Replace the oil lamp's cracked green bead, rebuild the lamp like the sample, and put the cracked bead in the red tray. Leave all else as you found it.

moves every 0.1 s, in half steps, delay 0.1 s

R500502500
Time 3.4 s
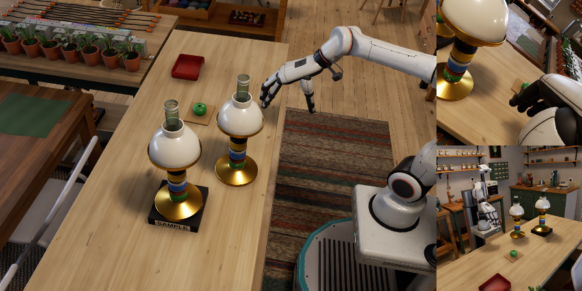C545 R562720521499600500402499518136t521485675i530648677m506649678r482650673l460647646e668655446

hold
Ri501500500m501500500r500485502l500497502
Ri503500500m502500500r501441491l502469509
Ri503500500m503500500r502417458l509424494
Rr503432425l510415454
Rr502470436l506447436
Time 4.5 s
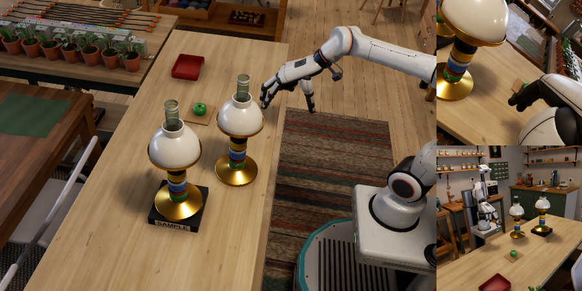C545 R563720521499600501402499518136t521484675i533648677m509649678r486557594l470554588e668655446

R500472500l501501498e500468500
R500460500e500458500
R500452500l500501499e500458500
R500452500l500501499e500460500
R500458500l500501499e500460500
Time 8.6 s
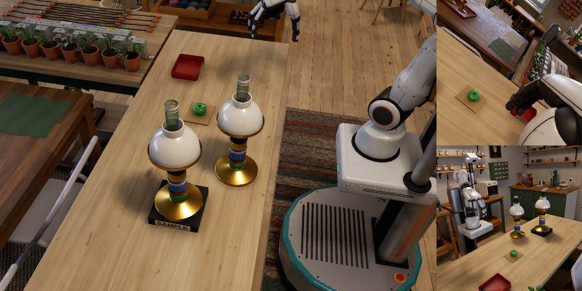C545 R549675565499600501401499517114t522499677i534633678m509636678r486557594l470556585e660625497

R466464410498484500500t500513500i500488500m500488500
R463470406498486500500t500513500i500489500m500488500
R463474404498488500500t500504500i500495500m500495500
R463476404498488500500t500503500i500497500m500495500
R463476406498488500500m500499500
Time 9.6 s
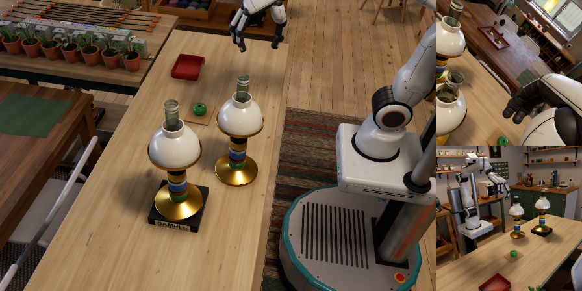C545 R529657513501600501400501492074t521519677i534614678m509616678r486557593l469556584e658624508

R463476406498488500500
R465478406496488501500
R466482410496488503500
R469494421498488502500
R481518450498492500500
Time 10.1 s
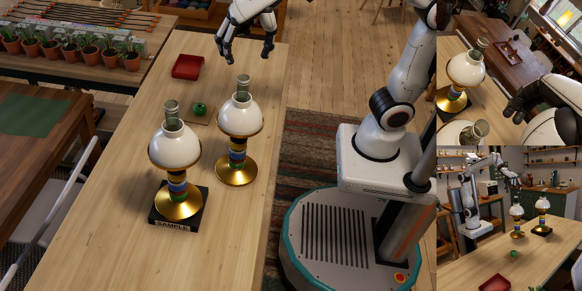C545 R519651487500600501402500481078t521517677i534616678m509616678r486557594l470556584e645623509

R494536483
R502528502
R503510506
hold
hold
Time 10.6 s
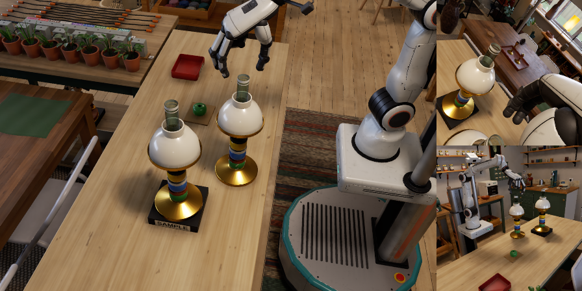C545 R518655483500600500402500479078t521517677i534616678m509616678r486557594l470556584e646623509

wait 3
R502502502
hold
hold
R508520499t500505500i500495500m500495500
R510542499
R508568499t500505500i500495500m500495500
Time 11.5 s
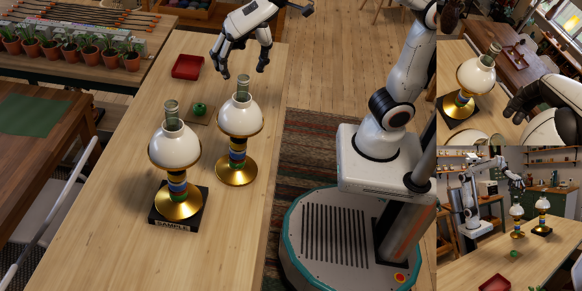C545 R518660483500600500402500479071t521520677i534612678m509612678r486557594l470556584e648623509

R504580501t500501500i500499500m500499500
R502584502t500504500i500497500m500497500r500500499l500500499
R502578502t500501500i500498500m500498500r499500500l500500501
R502560502t500503500i500498500r500500499l500500501
R502540502t500508499i500496499m500496499r500501497l500501497
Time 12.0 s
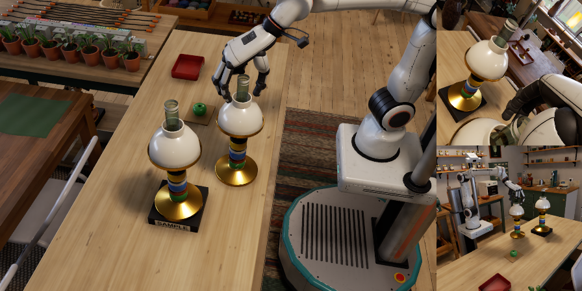C545 R519680482501600500402501479064t522524677i534609678m508609678r486557593l470556585e651624510

R502522502t500504500i500495500m500495500r500500501l501500500
Rt500504500i500495500m500495500r500500501
Rt500498500i500496500m500496500l500499502
Ri500495500m500495500
Ri500496500m501500500
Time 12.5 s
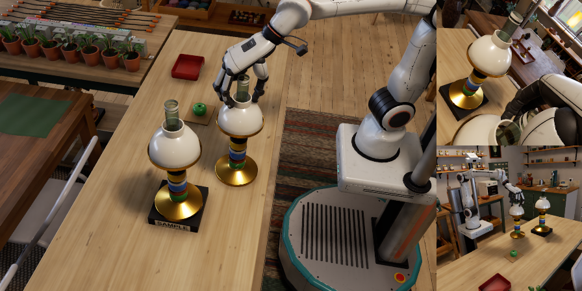C545 R519683482500600500402500479054t522527676i534602678m508602678r486557593l469555585e652624510

Ri500496500
Rt500501500i500499500m500499500
Rt500507499i499497499m500495499r500500499l501501498
Rt500509499r500500496l501501496
Rt500510499i499496499m500495499
Rt500510499i500495499m500495499r500500496l501501496
Rt501511499m500494499r500500496l501501497
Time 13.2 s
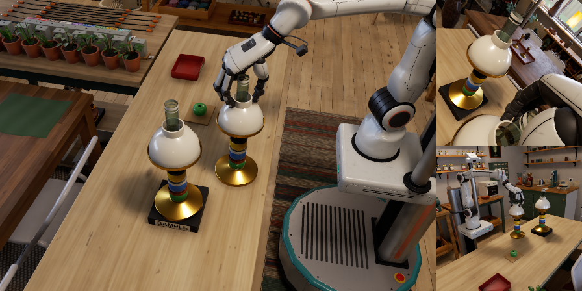C545 R519683482500600500402500479051t521528676i533600678m509601678r486557590l470556581e652624510

R502498502t501512498i500494499m500493498r500501496l500501497
R502480502t501513498i499493499m499492498r500501496l500501497
R502458502t501515498i499492499m499492498r500501496l500501497
R500436502
R500420502m500492498r499501497l500501497
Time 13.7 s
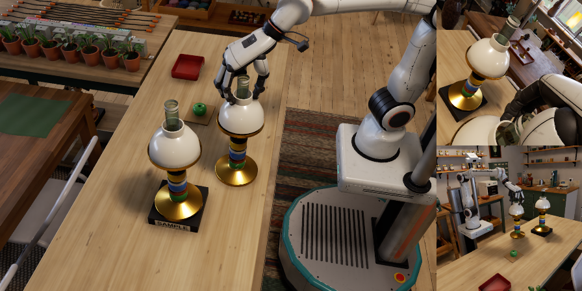C545 R519676482500600500402500479050t521528676i534599678m509600678r486558584l469558576e651624510

R500416502
R502418502t501515497i499492498r500502498l500501498
R500418500
R500418500r500502498
R500420502
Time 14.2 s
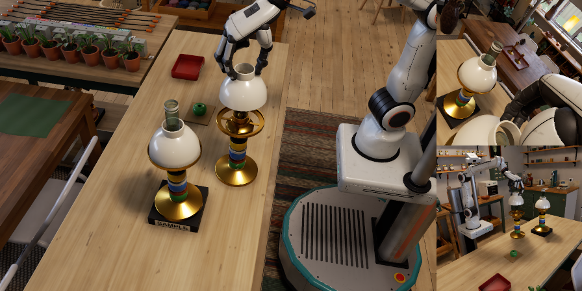C545 R519653482500600500402500479050t521528676i534599678m509600678r486560581l469559573e646623509

R502420500
R504420481
R505428461
R509458430500498500500
R511490406
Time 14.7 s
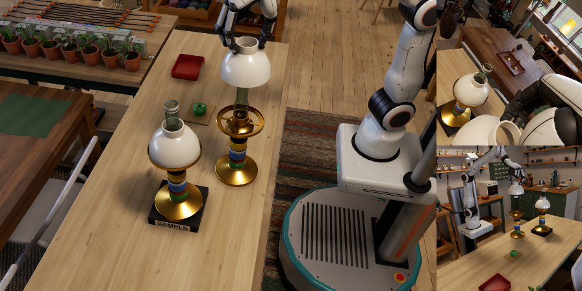C545 R519633477500600500402500479050t521528676i534599678m509600678r486561580l469559573e636624507

R512512395500498500500
R512522397500498500500
R511536406
R512550410498498500500
R509560418
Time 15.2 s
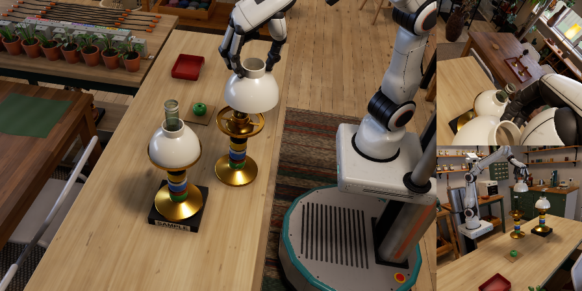C545 R522638449500600501403500478050t521528676i534599678m509600678r486561580l469559573e633625502

R506566423498498500500
R500572425
R492574428498498500500
R481574432
R471574433498498500500
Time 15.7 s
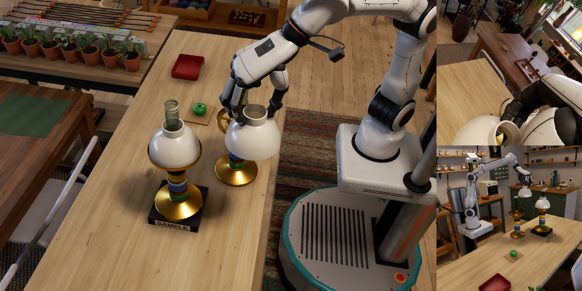C545 R522657427501600501403501476050t521528676i534599678m509600678r486561580l469559573e630626497

R463574434
R459574437
R457574437496498503500
R457572439
R458574441
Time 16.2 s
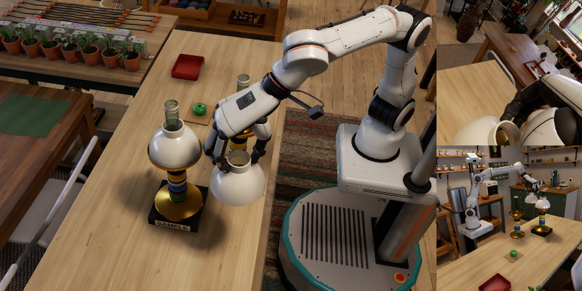C545 R511677408501600501403501475050t521528676i534599678m509600678r486561580l469559573e618631486

R460578443498498502500
R463584449
R466586454
R470590460
R475594467
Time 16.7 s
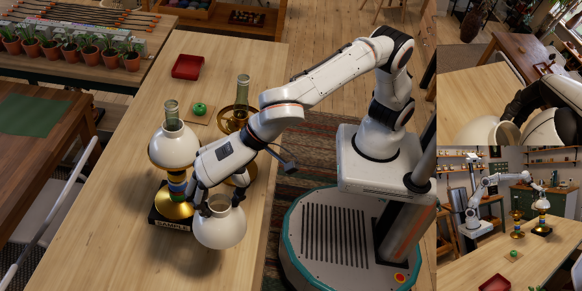C545 R501699392501600501404501474050t521528676i534599678m509600678r486561580l469559573e607641474

R480598474
R483602480
R488604487
R493602493
R496588499498500500500
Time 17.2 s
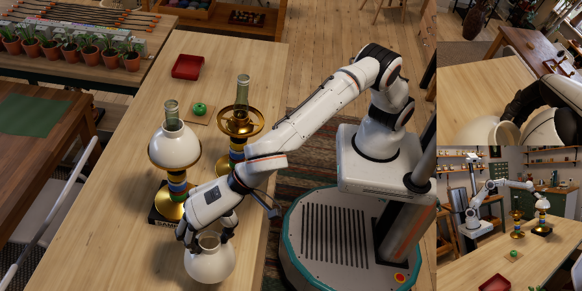C545 R496727385500600501404501474050t521528676i534599678m509600678r486561580l469559573e601648468

R499568504
R499544506
R501526504
R502510502
hold
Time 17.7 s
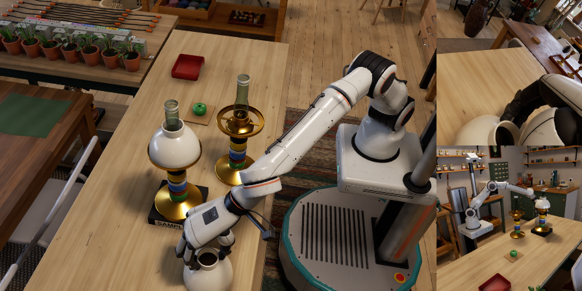C545 R496740385500600500404500473050t521528676i534598678m509599678r486561580l469559573e599650467

R503506504
hold
R502500502500500500500
hold
hold
hold
